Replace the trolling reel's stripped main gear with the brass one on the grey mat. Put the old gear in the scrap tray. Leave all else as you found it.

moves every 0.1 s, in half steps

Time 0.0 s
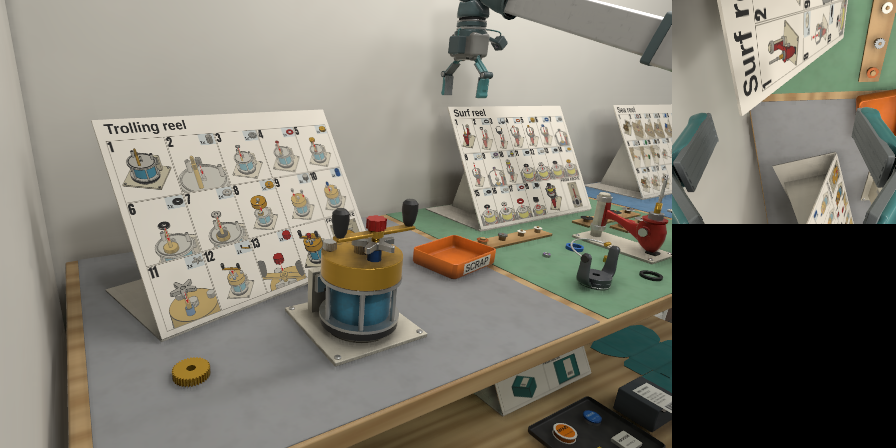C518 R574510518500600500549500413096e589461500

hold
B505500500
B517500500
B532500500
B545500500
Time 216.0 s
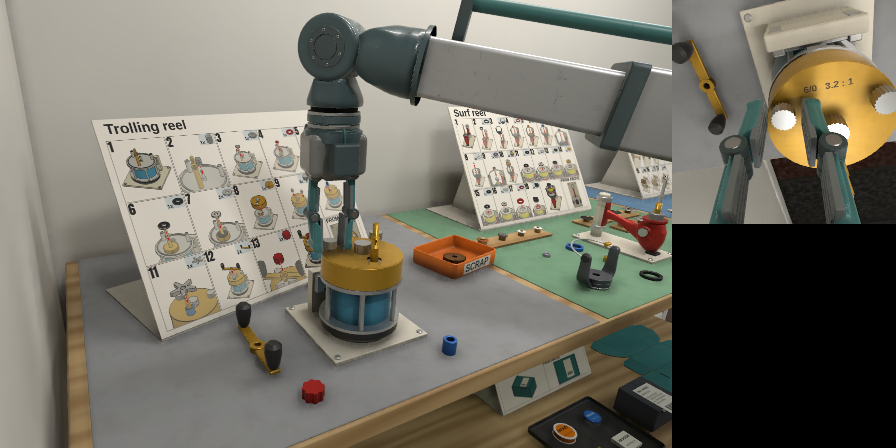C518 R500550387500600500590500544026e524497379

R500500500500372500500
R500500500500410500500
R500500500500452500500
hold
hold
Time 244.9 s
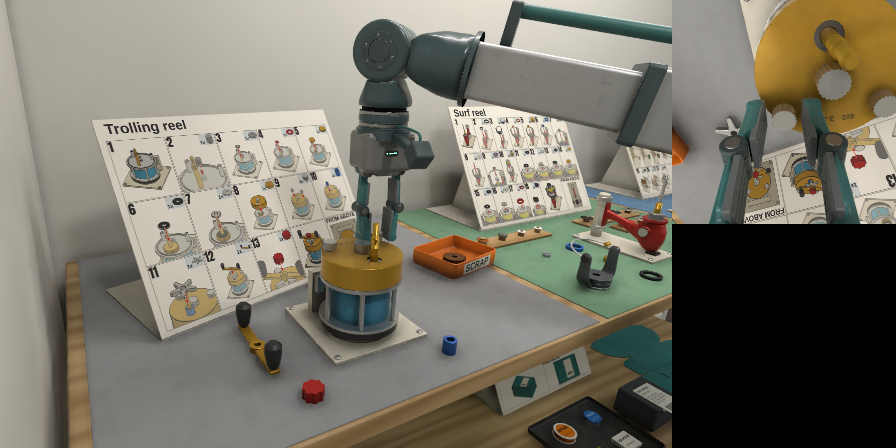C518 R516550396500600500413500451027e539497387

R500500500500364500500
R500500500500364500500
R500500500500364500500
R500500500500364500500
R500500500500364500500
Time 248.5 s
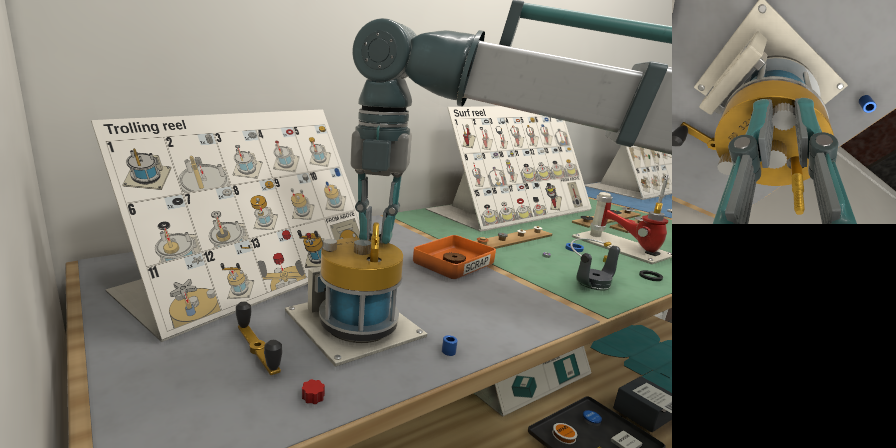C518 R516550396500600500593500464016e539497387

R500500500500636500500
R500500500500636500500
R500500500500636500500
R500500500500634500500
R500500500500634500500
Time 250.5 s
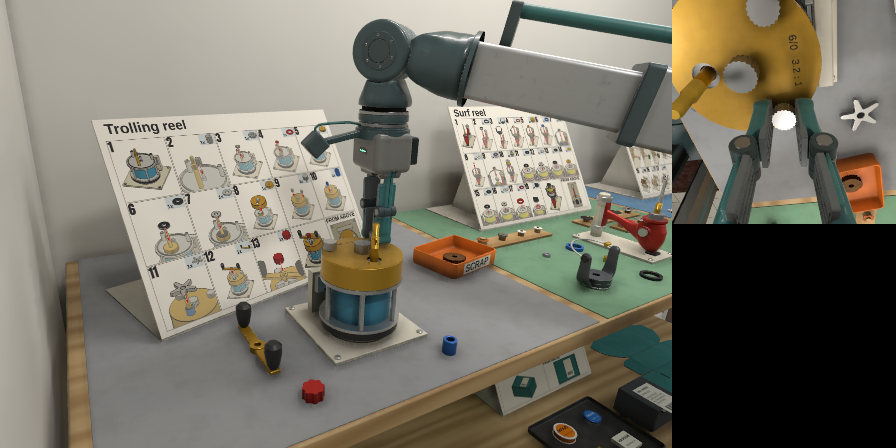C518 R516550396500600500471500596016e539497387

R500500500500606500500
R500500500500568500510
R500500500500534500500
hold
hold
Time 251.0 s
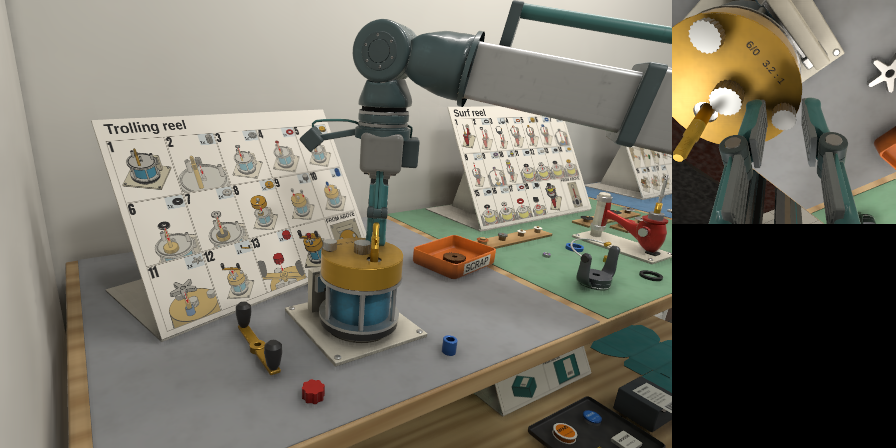C518 R516550396500600500511500599027e539497387

R500500500500498500500
R500500500500466500500
R500500500500424500500
R500500500500388500500
R500500500500370500500
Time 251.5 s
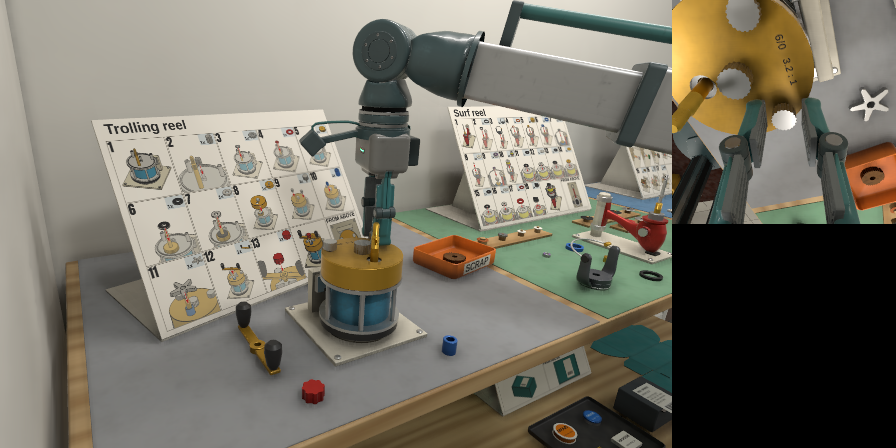C518 R516550396500600500466500594027e539497387

R500500500500366500500
R500500500500364500500
R500500500500364500500
R500500500500364500500
R500500500500364500500
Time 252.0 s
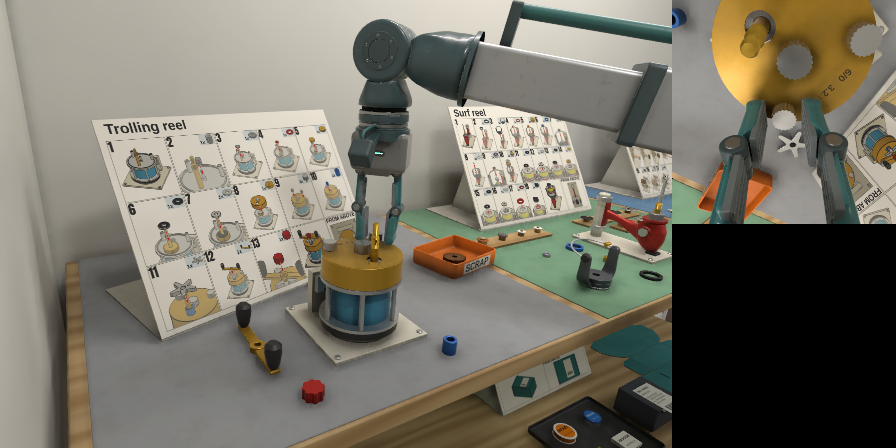C518 R516550396500600500402500521027e539497387

R500500500500364500500
R500500500500364500500
R500500500500364500500
R500500500500364500500
R500500500500364500500
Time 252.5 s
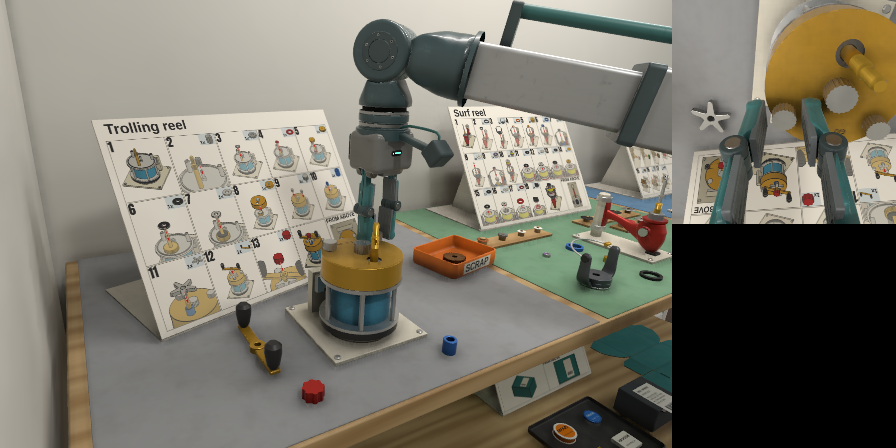C518 R516550396500600500431500428027e539497387

R500500500500364500500
R500500500500364500500
R500500500500364500500
R500500500500364500500
R500500500500364500500
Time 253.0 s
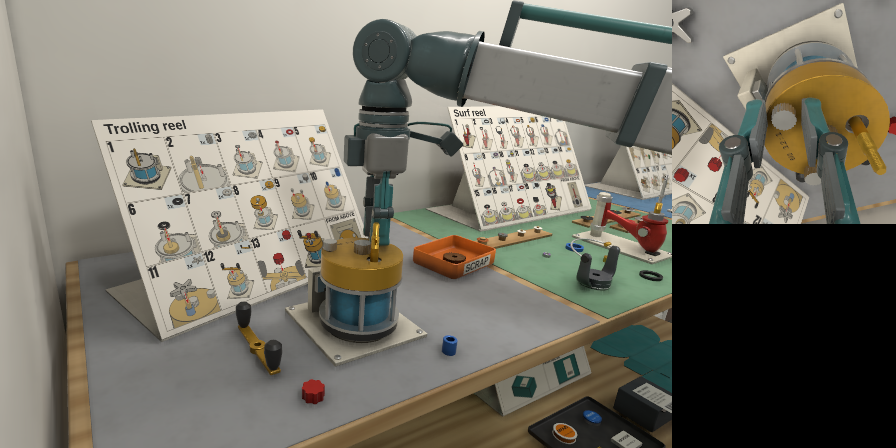C518 R516550396500600500526500403027e539497387

R500500500502364500500
R500500500502364500500
R500500500500364500500
R500500500500364500500
R500500500500364500500
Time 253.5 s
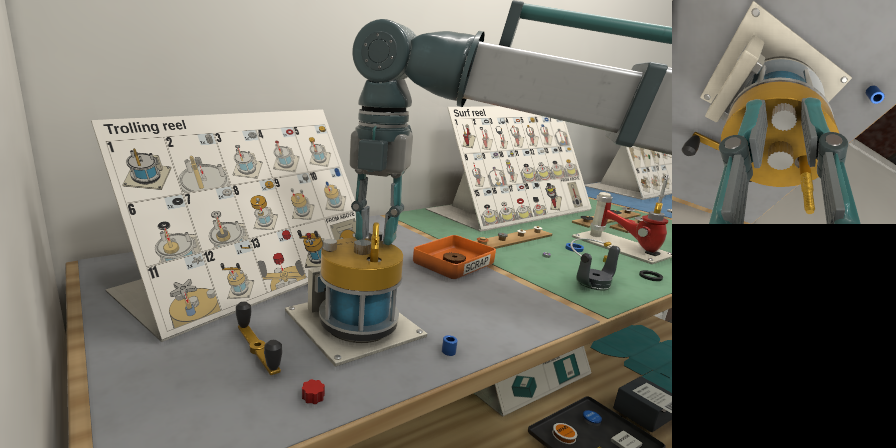C518 R516550396500600500596500471027e539497387

R500500500500364500500
R500500500500364500500
R500500500500364500500
R500500500500366500500
R500500500500396500500
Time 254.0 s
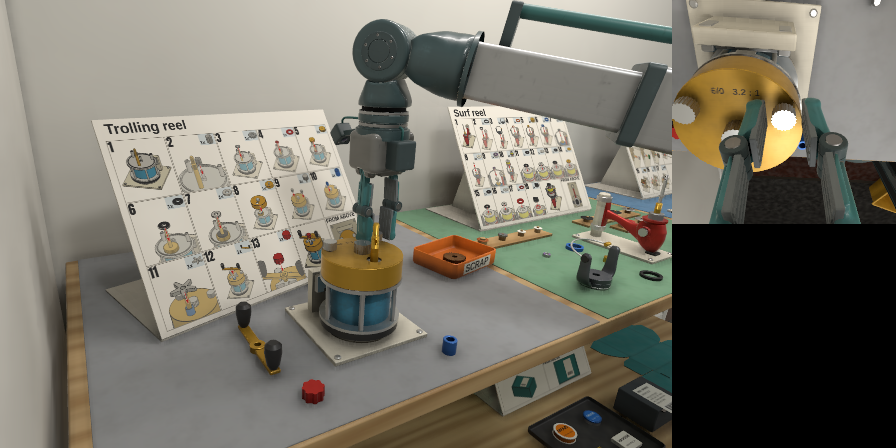C518 R516550396500600500576500566027e539497387

R500500500500440500500
hold
hold
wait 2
R500500500500500500483
hold
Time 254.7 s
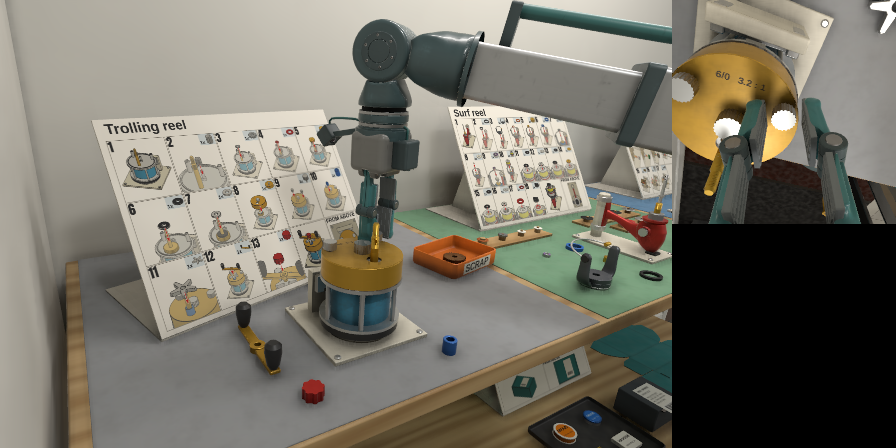C518 R516550396500600500563500578027e539497387

hold
hold
hold
hold
hold
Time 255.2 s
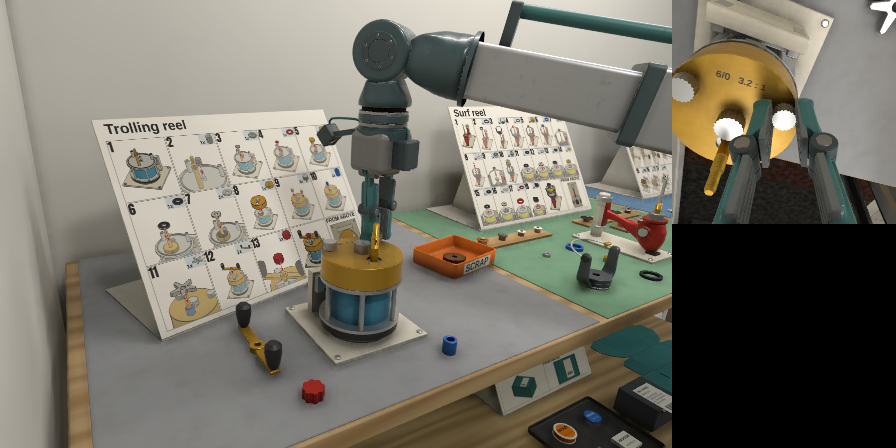C518 R516550396500600500563500578016e539497387

hold
R500500500500514500500
R500500500500554500500
R500500500500596500500
R500500500500622500500
R500500500500630500500
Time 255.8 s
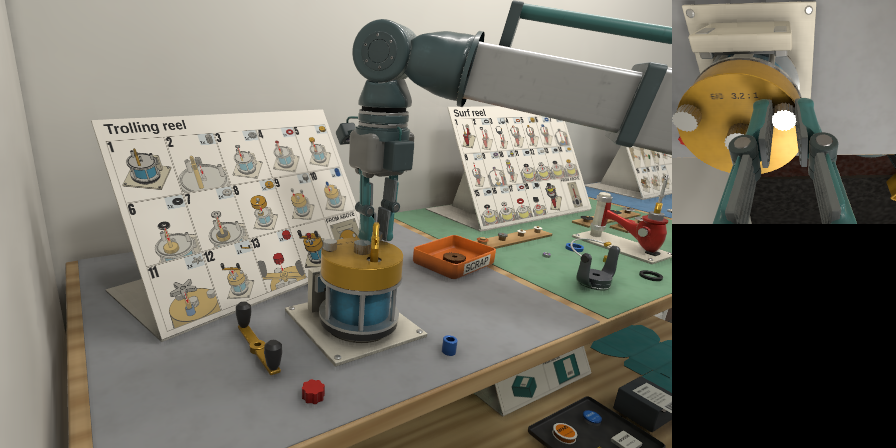C518 R516550396500600500591500542016e539497387

R500500500500634500500
R500500500500634500500
R500500500500636500500
R500500500500636500500
R500500500500636500500
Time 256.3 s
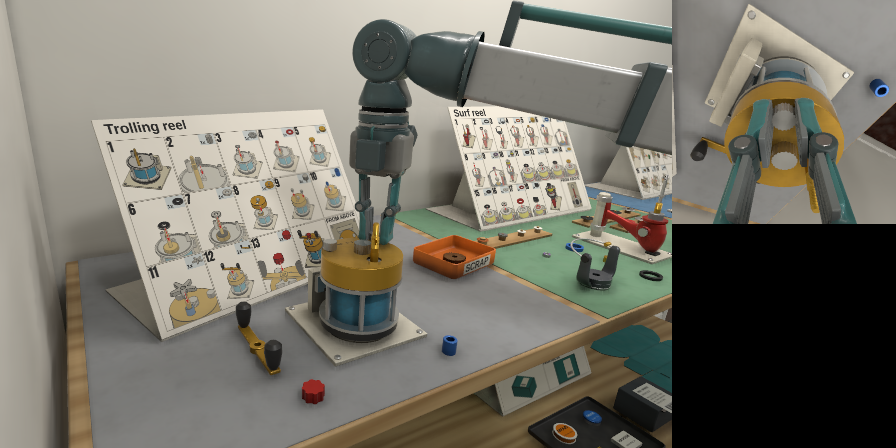C518 R516550396500600500584500446016e539497387

R500500500500634500500
R500500500500634500500
R500500500500634500500
R500500500500636500500
R500500500500636500500
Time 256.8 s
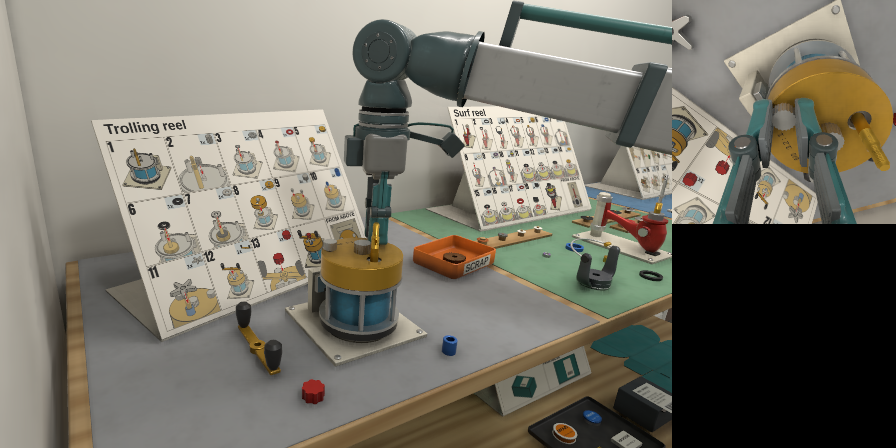C518 R516550396500600500499500400016e539497387

R500500500500634500500
R500500500500634500500
R500500500500634500500
R500500500500636500500
R500500500500636500500
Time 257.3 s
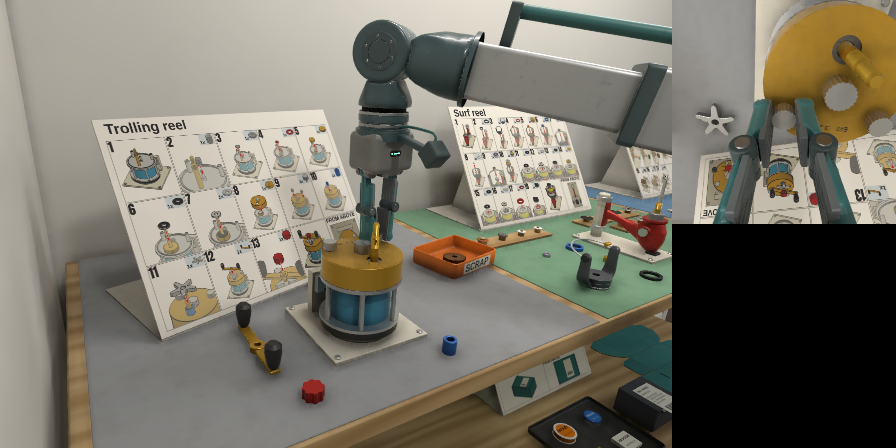C518 R516550396500600500415500448016e539497387

R500500500500636500500
R500500500500634500500
R500500500500634500500
R500500500500634500500
R500500500500636500500
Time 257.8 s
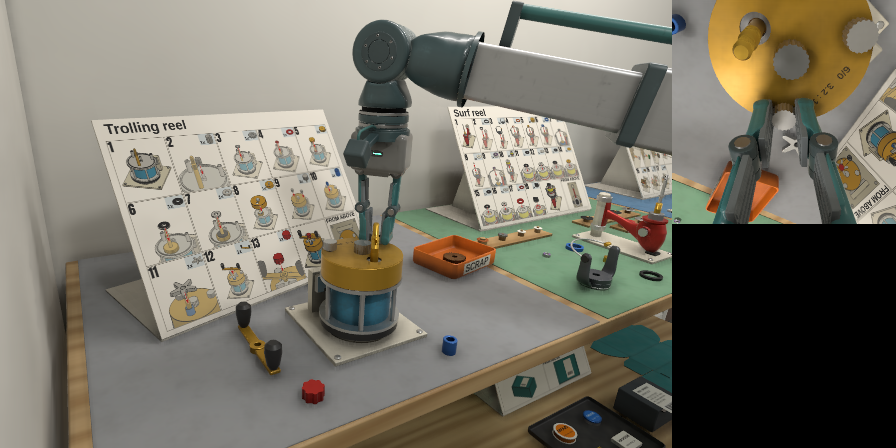C518 R516550396500600500410500545016e539497387

R500500500500636500500
R500500500500636500500
R500500500500634500500
R500500500500622500500
R500500500500588500500
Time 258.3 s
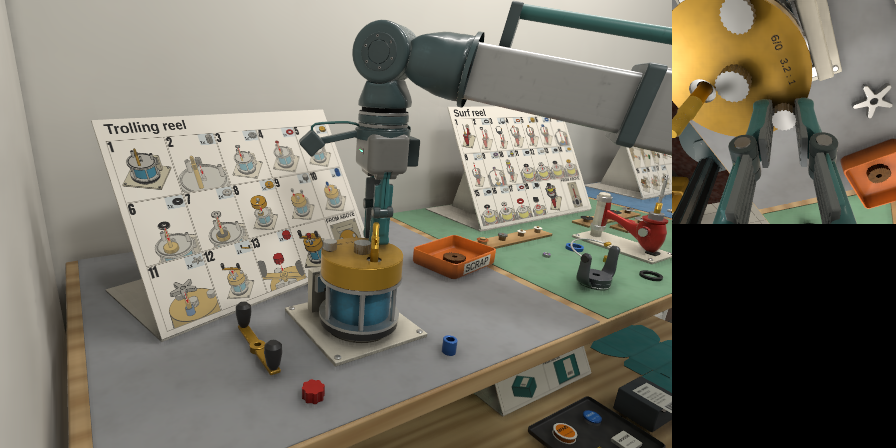C518 R516550396500600500489500599016e539497387

R500500500500550500510
R500500500500522500500
hold
hold
R500500500500486500500
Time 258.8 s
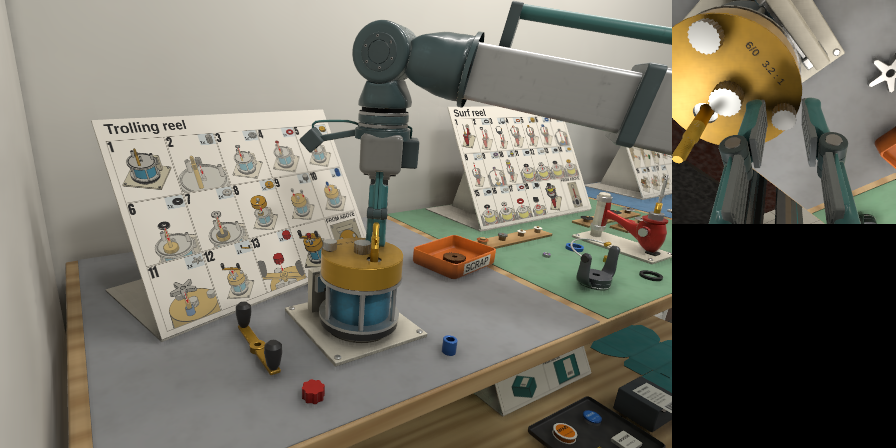C518 R516550396500600500512500599027e539497387

R500500500500448500500
R500500500500410500500
R500500500500386500500
R500500500500376500500
R500500500500374500500
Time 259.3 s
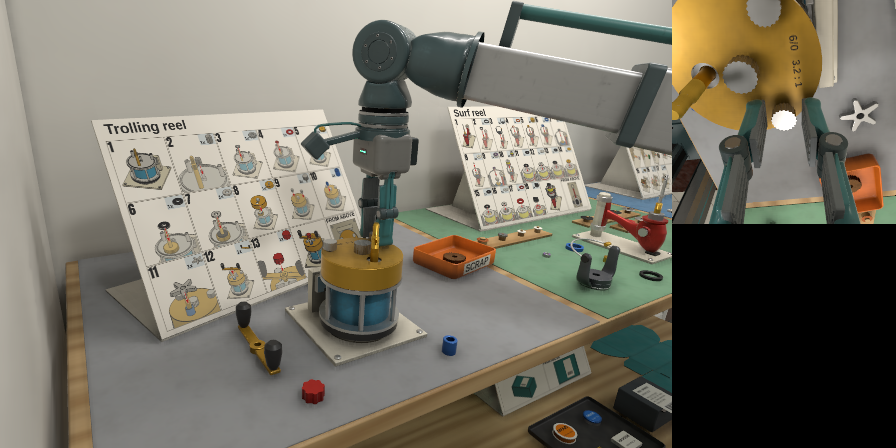C518 R516550396500600500452500588027e539497387

R500500500500374500500
R500500500500374500500
R500500500500372500500
R500500500500372500500
R500500500500372500500
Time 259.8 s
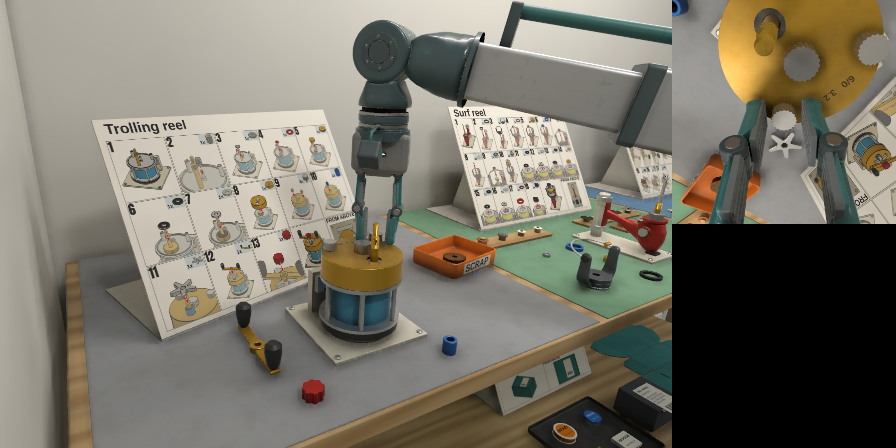C518 R516550396500600500402500521027e539497387

R500500500500374500500
R500500500500374500500
R500500500500374500500
R500500502500372500500
R500500500500372498500
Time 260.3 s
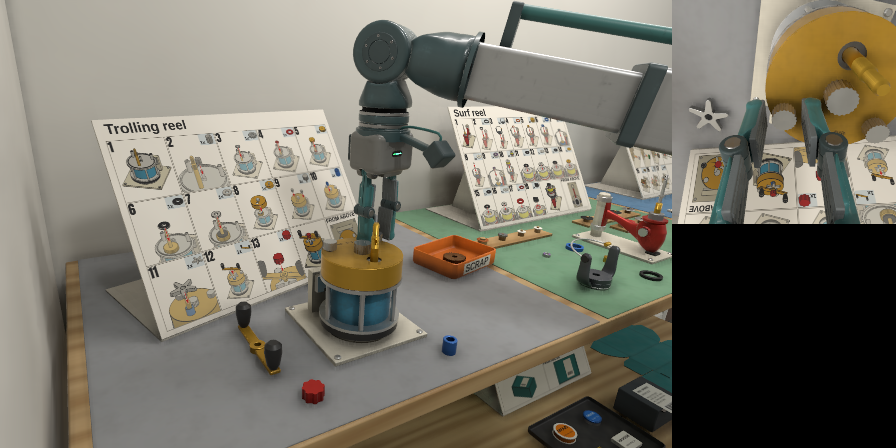C518 R516550396500600500433500426027e539497387

R500500500500386498500
R500500500500424500500
hold
R500500500500488500500
hold
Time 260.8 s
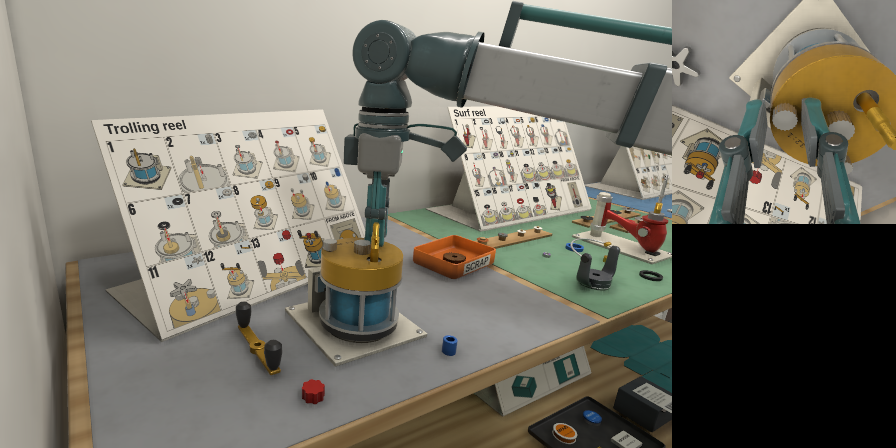C518 R516550396500600500479500402027e539497387

hold
R500500500500500500483
hold
hold
hold
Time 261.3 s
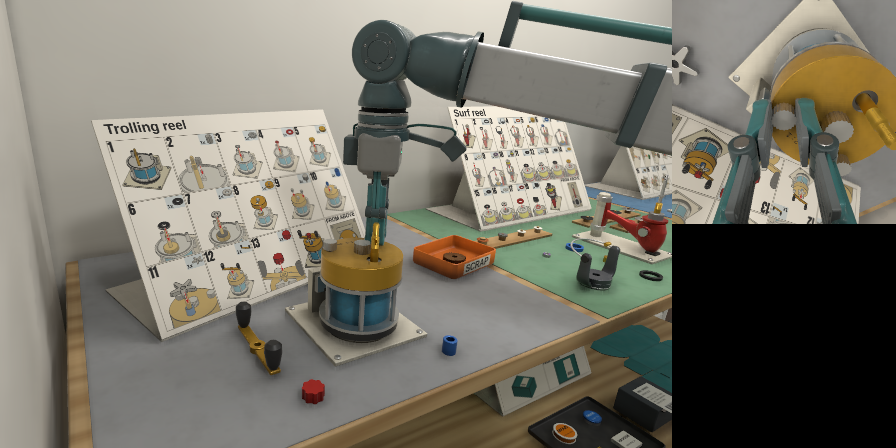C518 R516550396500600500480500402017e538497387

hold
hold
R500500500500502500500
R500500500500524500500
R500500500500554500500
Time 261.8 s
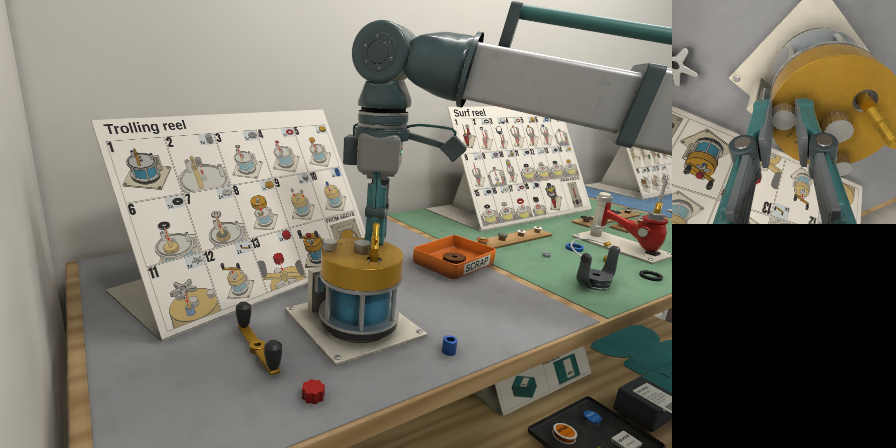C518 R516550396500600500476500403016e538497387

R500500500500578500500
R500500500500588500500
R500500500500592500500
R500500500500594500500
R500500500500588500500
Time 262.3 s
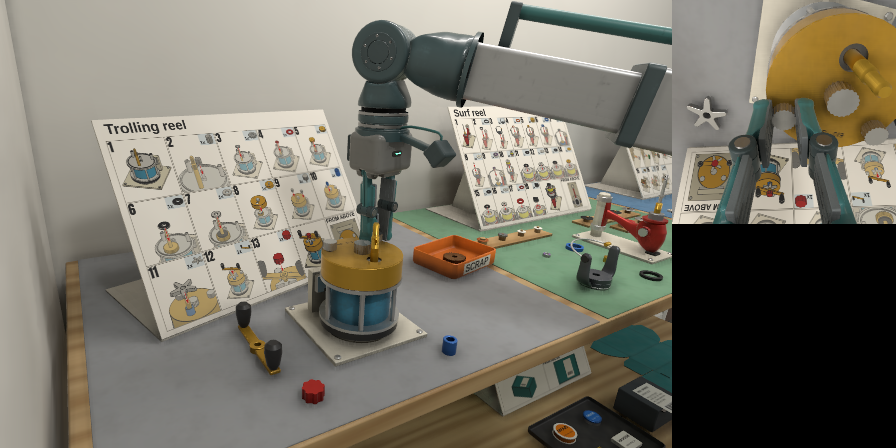C518 R516550396500600500423500436016e538497387

R500500500500578500500
R500498500500570500500
R500498500500568500500
R500500500500568500500
R500500500500566500500
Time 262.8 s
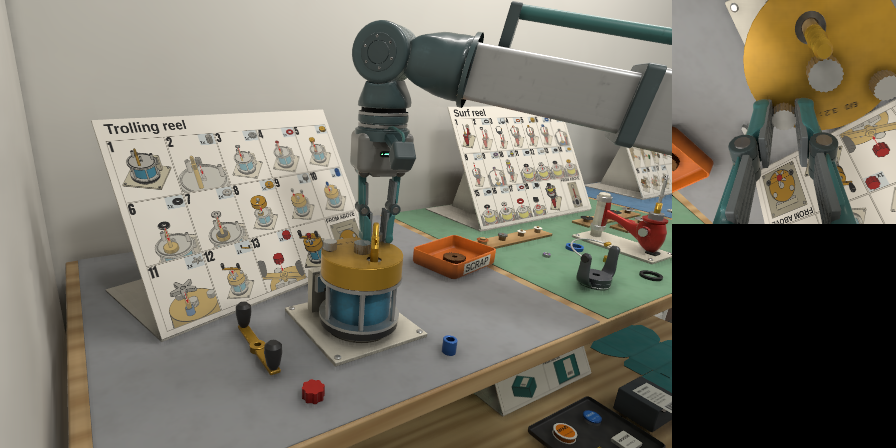C518 R516550396500600500401500486016e538497387

R500500500500566500500
R500500500500566500500
R500500500500566500500
R500500500500566500500
R500498500500566500500
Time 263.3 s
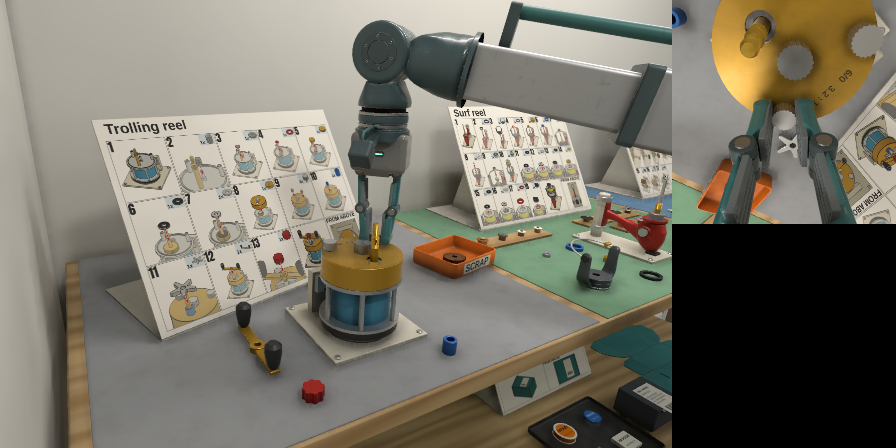C518 R516550396500600500406500535016e539497387

R500498500500566500500
R500498500500566500500
R500498500500566500500
R500498500500556500500
R500498500500542500500
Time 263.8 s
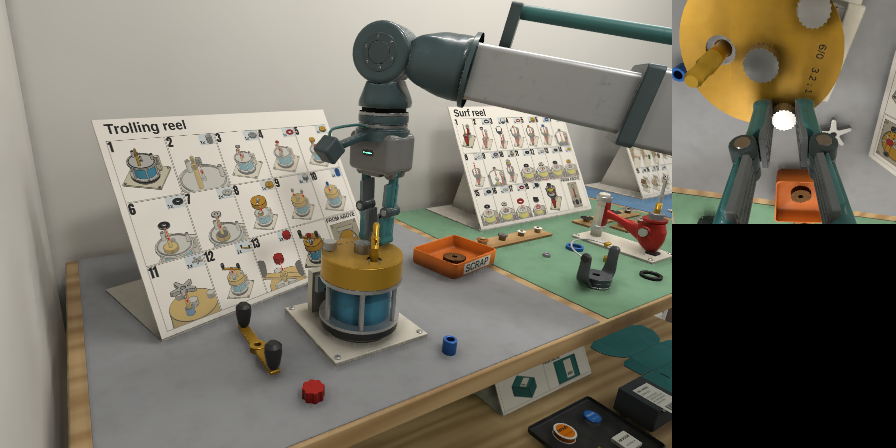C518 R516550396500600500433500574016e539497387

R500500500500494500500
R500500500500482500500
hold
hold
hold
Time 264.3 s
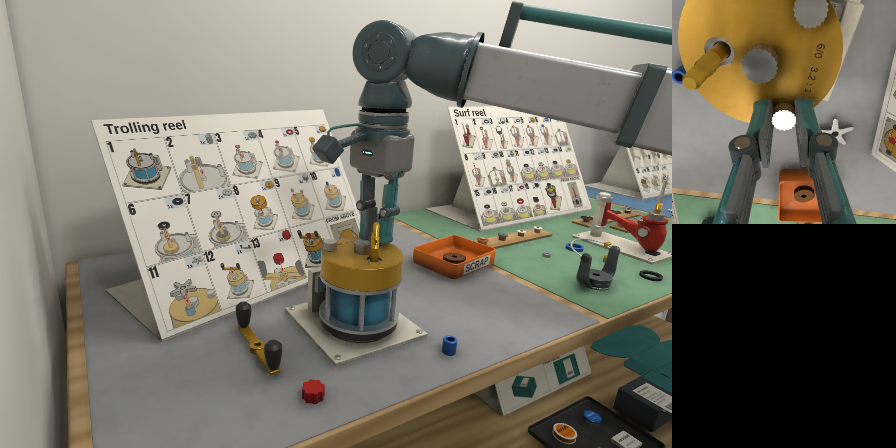C518 R516550396500600500432500573016e539497387

R500500500500498500510
hold
hold
hold
hold
R500494500
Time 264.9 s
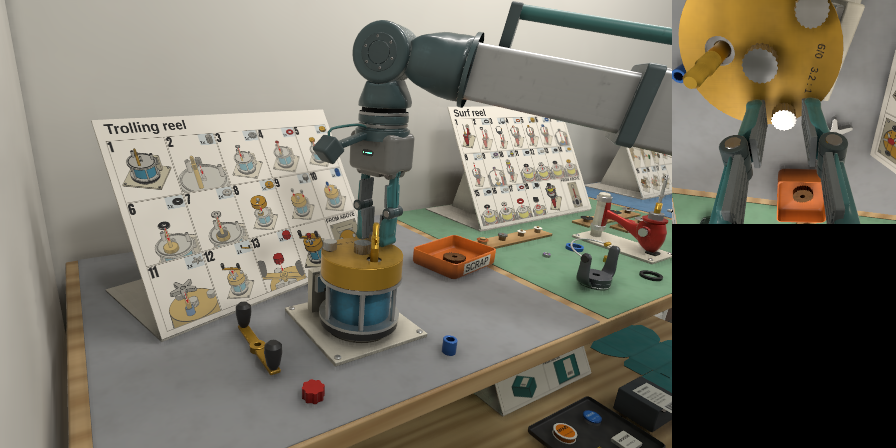C518 R516550396500600500431500573027e539497387

R500486500
R500470500500490500500
R500456500500478500503
R504456496500456500500
R509466493500436500500
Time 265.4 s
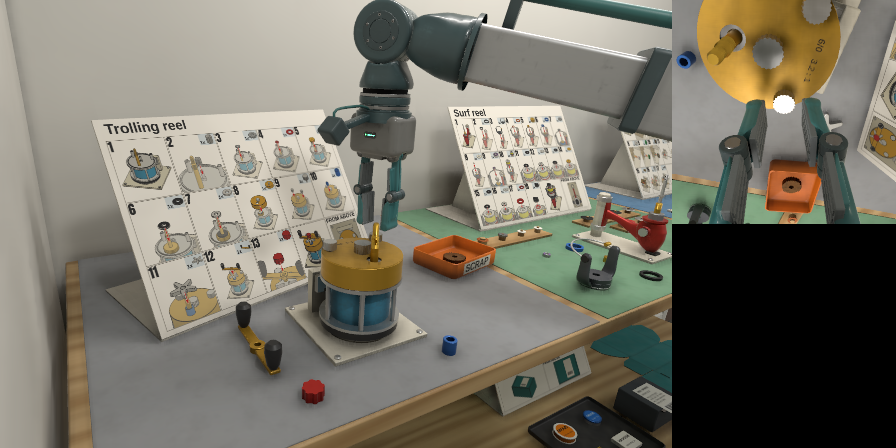C518 R516544396500600500423500564029e539492387

R525480476500420500500
R541492458500412500500
R563506438500408500500
R576522425500406500500
R583546420500408500500
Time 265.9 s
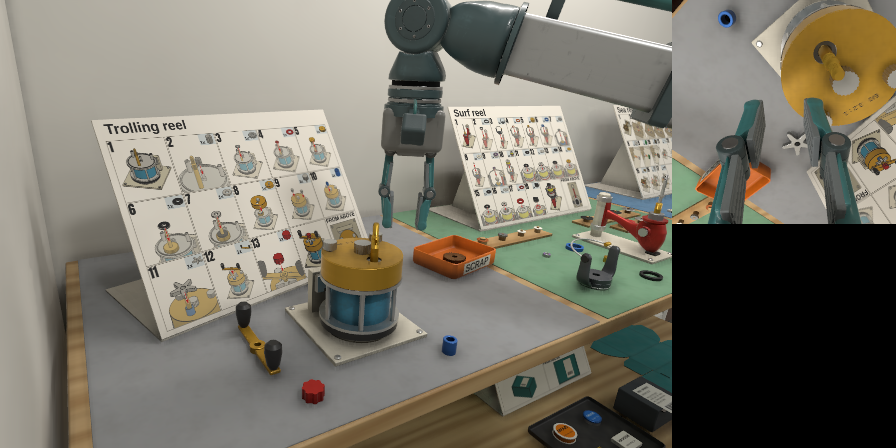C518 R526542387500600500400500504030e548491378

R581568420500414500500
R569588431500426500500
R556594443500440500500
R538588462500460500500
R520572480500478500500
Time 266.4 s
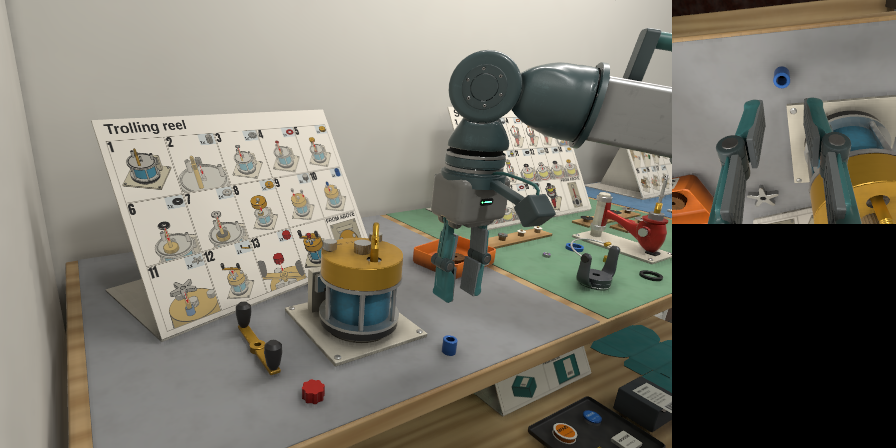C518 R540560372500600500411500454030e563506365

R507550493
R502532498
R500516498
hold
hold
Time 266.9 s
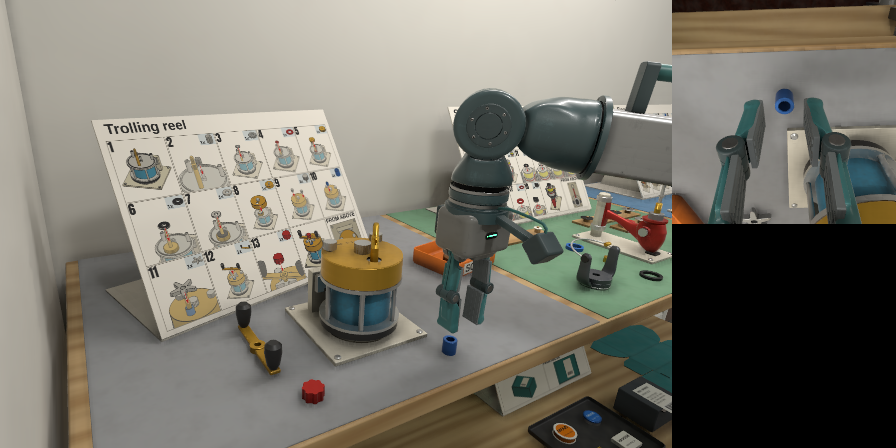C518 R541567371500600500413500450030e564512364

hold
R495500508
R492504515
R490518517
R493534513
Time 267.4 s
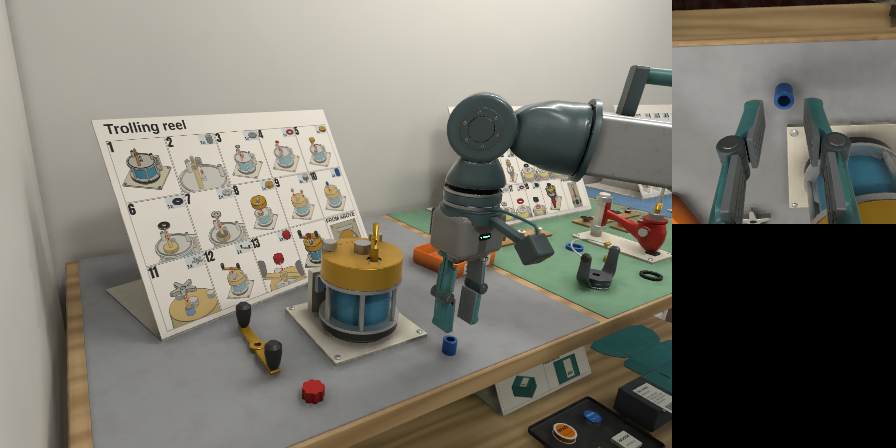C518 R539569373500600500413500450030e563513365

R497540508
R500538504
R500530500
R500522500
R500516500
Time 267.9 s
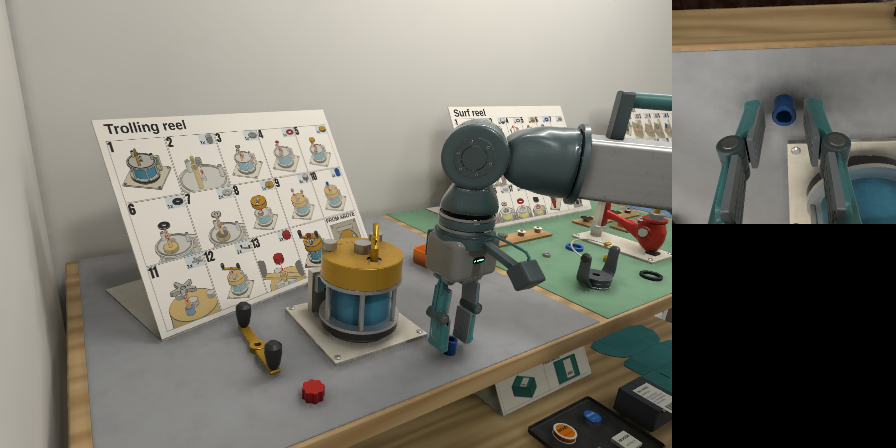C518 R539576374500600500413500450030e563520366

R500512500
R500508500
hold
hold
hold
R500500500500500500480
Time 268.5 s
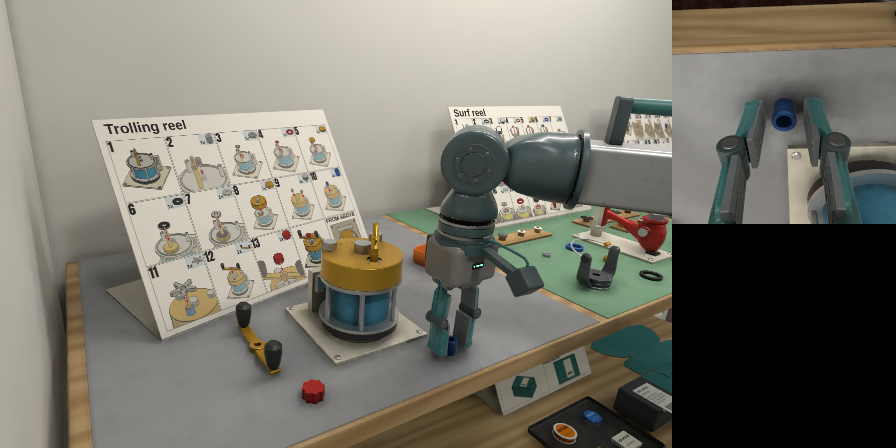C518 R539577374500600500413500450030e563521366

hold
hold
hold
hold
hold
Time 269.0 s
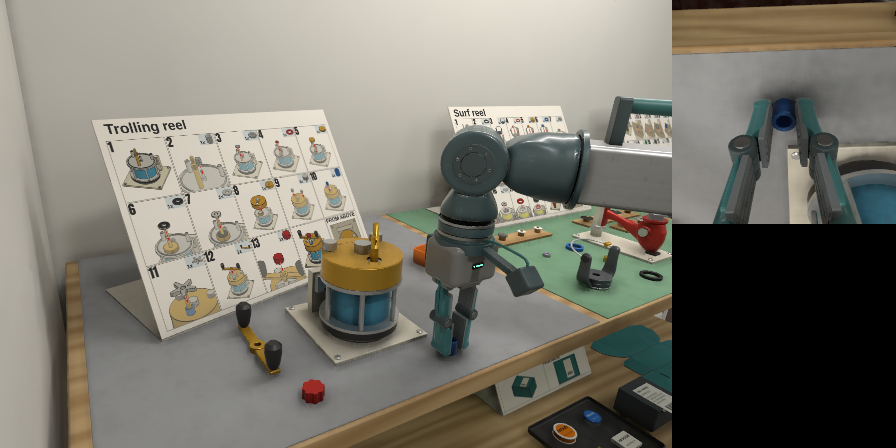C518 R539577374500600500413500450017e563521366

R500496500
R500490500
R500476500
R500462500
R500448500
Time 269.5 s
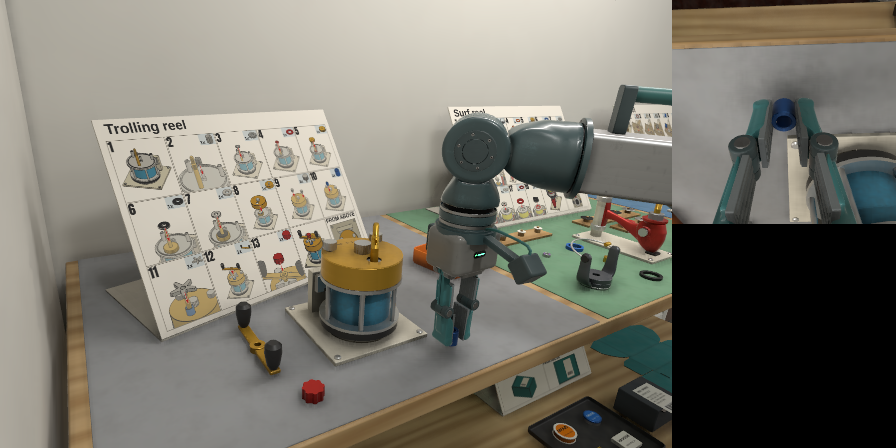C518 R539573374500600500413500450017e563518366

R500438500
R500434500
R500432500
R500432500
R500432500
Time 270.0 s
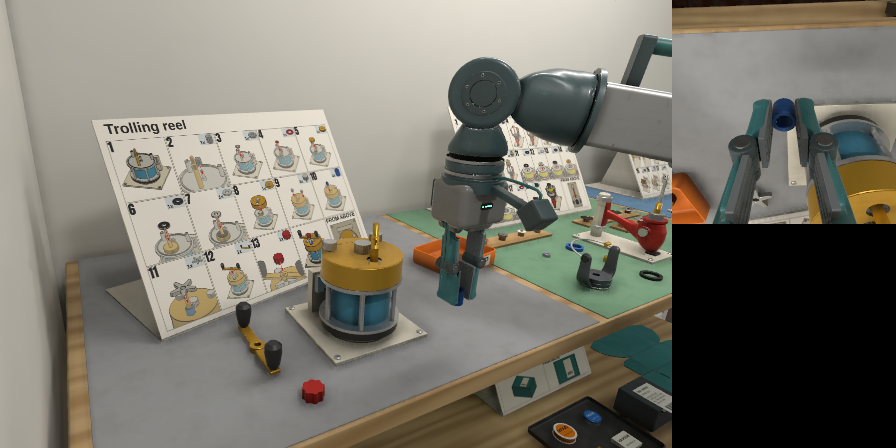C518 R539558374500600500413500450017e563506366

R498432500
R496432502
R481432506
R461432512
R434434517
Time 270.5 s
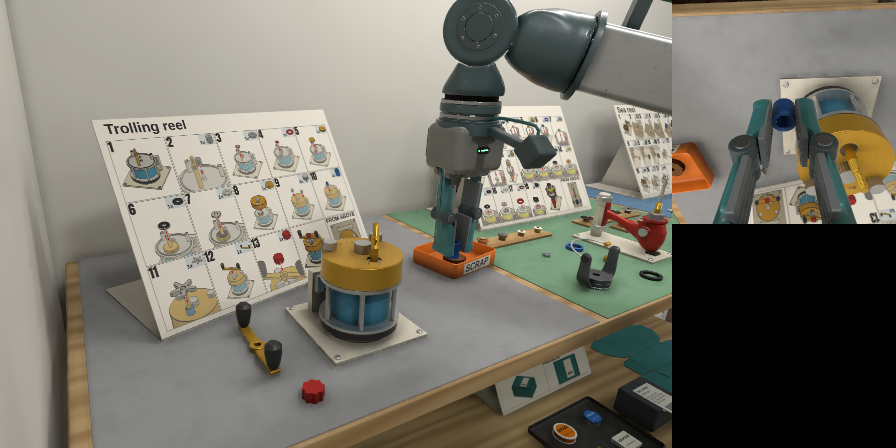C518 R535543375500600500413500450017e560493367

R411436523
R403440526
R405448526
R423464522500502500500
R450486515
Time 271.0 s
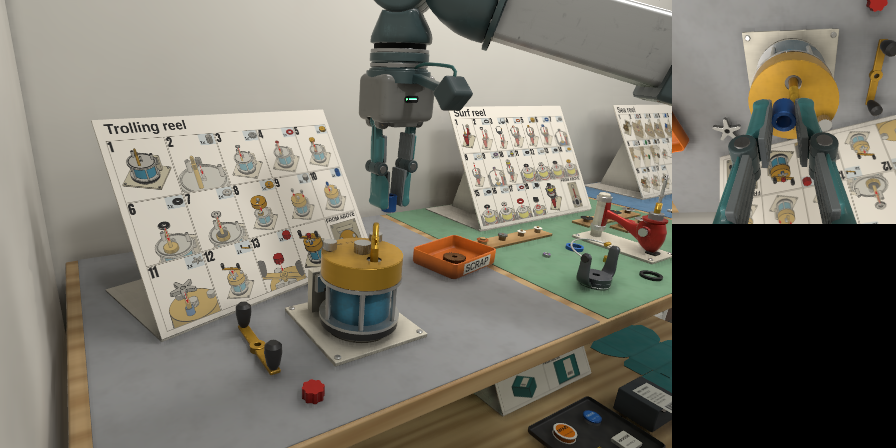C518 R516532380500600500413500451017e540482373

R475506507
R490516503
R496516500
hold
R500504500
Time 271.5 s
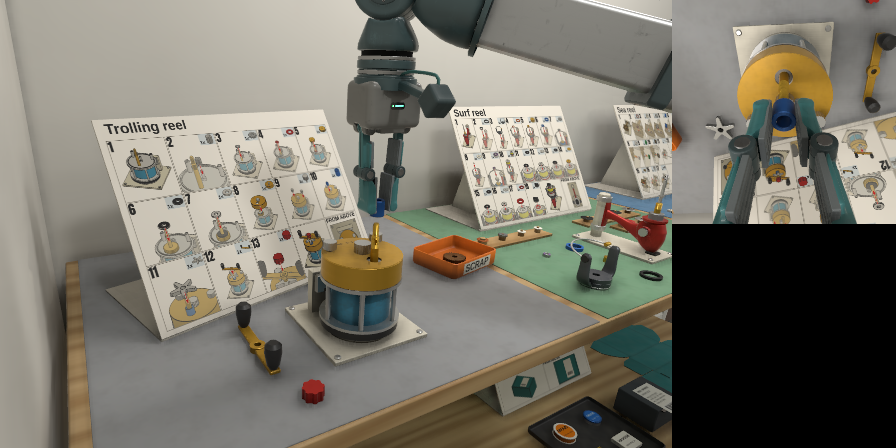C518 R514534381500600500413500451017e537484373

hold
hold
R500504500
R500508500
R500512500
R500512500
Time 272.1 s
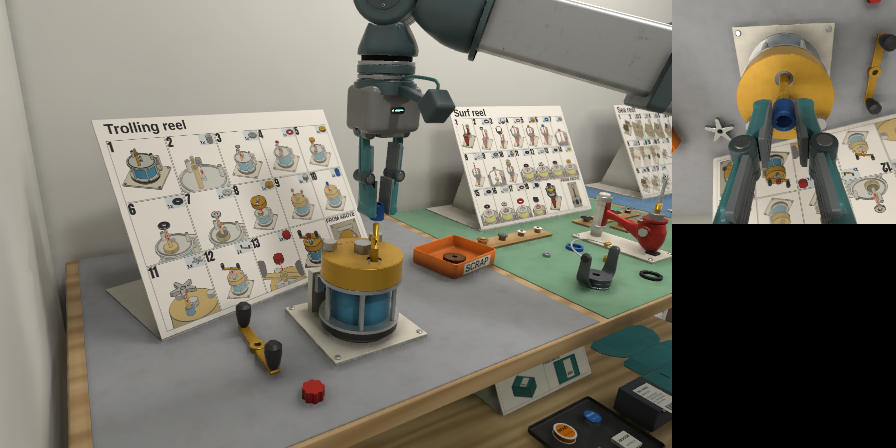C518 R514536381500600500413500451017e537485374

R500512500
R500514500
R500514500
R500514500
R500512500
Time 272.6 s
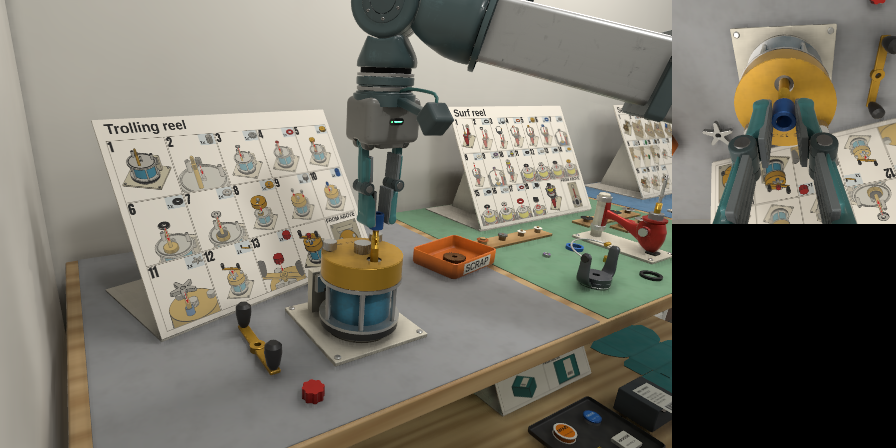C518 R514539381500600500413500451017e537487374

R500512500
R500514500
R500514500
R500514500
R500514500
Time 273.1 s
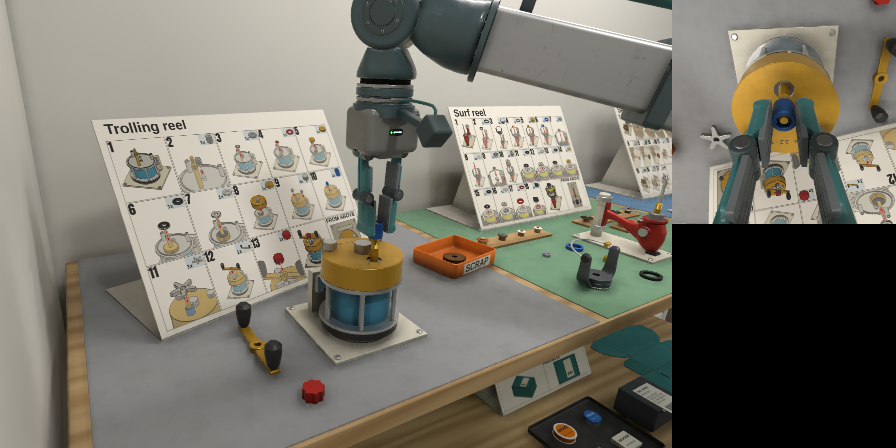C518 R514542381500600500413500451017e537490373

R500514500
R500514500
R500514500
R500514500
R500512500
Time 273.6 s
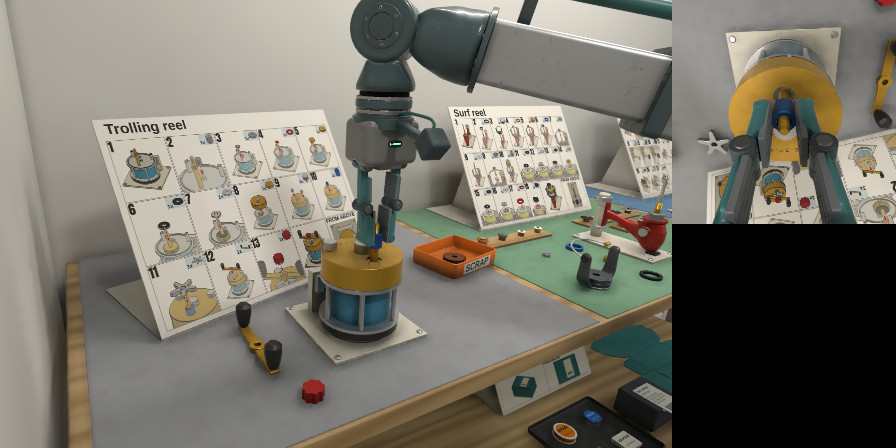C518 R514545381500600500413500451017e537493373

R500512500
R500514500
R500514500
R500514500
R500514500
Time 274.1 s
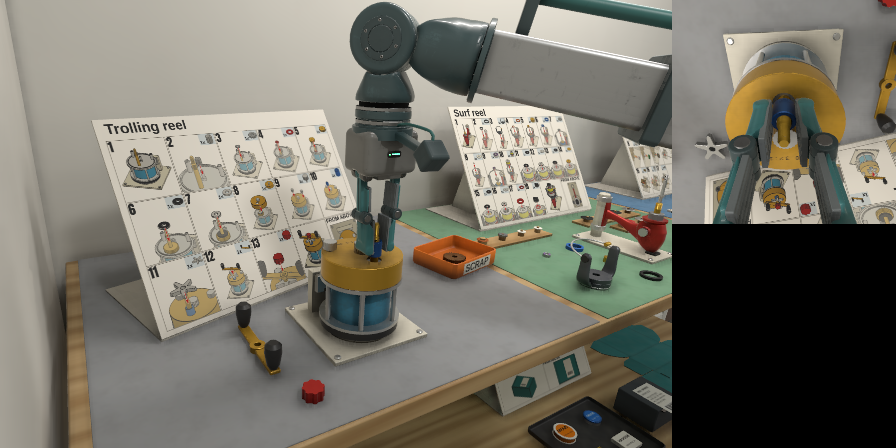C518 R514548381500600500413500451017e537495373

R500514500
R500514500
R500510500
R500506500
R500502500500498500513
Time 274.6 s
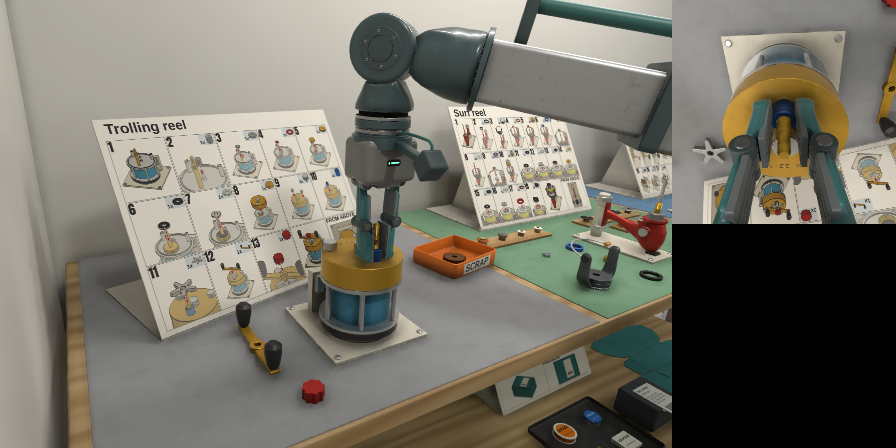C518 R514550381500600500413500451017e537497373

hold
hold
hold
hold
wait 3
R500492500
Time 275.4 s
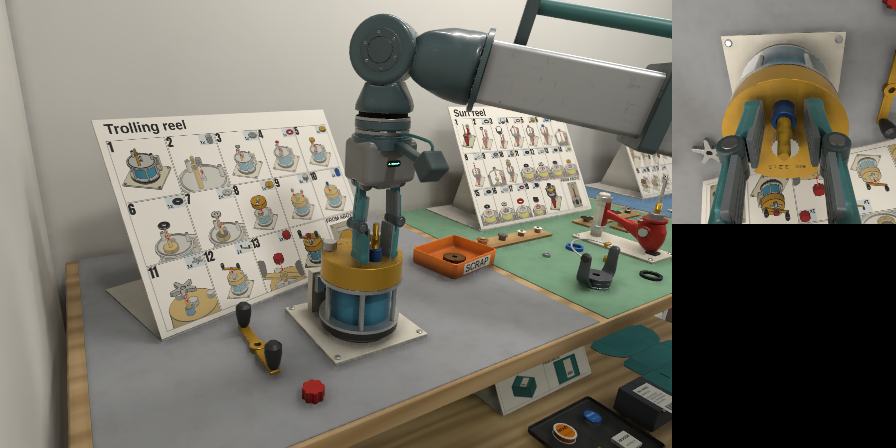C518 R514550381500600500413500450030e537497373

R500482500
R500462500
R500444500500500500537
R502426502
R503420510
